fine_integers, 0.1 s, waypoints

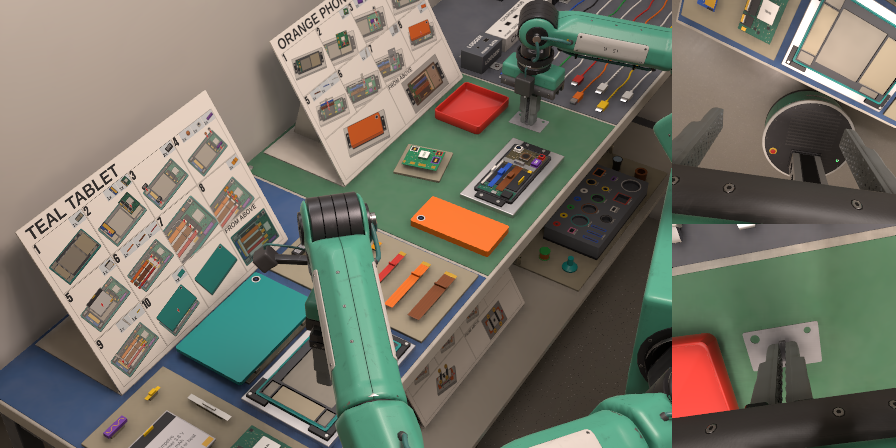R 434 -606 15, 1 -1 -100, -97 25 -1, 5. L 511 246 227, 0 0 -100, 0 -100 0, 110. Base. Camera 137 1173 1318, 28 -70 -66, -94 -34 -4
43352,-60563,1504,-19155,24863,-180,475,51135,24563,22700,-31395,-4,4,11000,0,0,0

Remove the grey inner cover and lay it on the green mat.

43417,-60602,1469,-19134,24865,-147,1675,51145,24621,22684,-31402,-5,-9,11000,-3,21,3
